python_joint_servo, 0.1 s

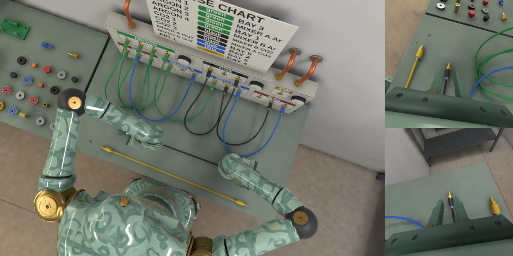R joints 120 51 -135 128 -151 121 -56, 391 -377 884, 1 -65 -76, -100 -2 0, 26. L joints 113 16 -122 116 -130 124 -36, 386 189 885, -1 65 -76, 100 1 0, 26. Torso joints 265. Base. Camera 314 -122 2072, 15 5 -99, 35 -94 0
right.servo_j([2.098, 0.890, -2.358, 2.230, -2.640, 2.120, -0.980])
right.gripper.move(0.026)
left.servo_j([1.964, 0.276, -2.130, 2.027, -2.266, 2.161, -0.633])
left.gripper.move(0.026)
torso.move(0.265)
base.move(0.000, 0.000, 0.000)

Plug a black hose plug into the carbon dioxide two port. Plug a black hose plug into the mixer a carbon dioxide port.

right.servo_j([2.076, 0.888, -2.359, 2.224, -2.650, 2.103, -0.965])
left.servo_j([1.949, 0.278, -2.137, 2.022, -2.277, 2.146, -0.624])
